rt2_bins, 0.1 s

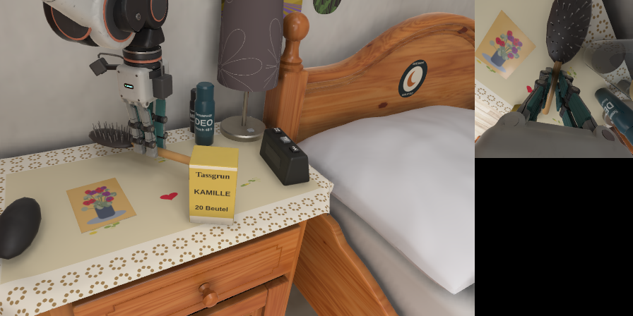R 638 571 68, 0 0 -100, 78 63 0, 15. Camera 496 -10 409, 43 73 -53, 88 -47 7

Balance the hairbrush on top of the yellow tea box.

0 136 122 143 128 128 133 230
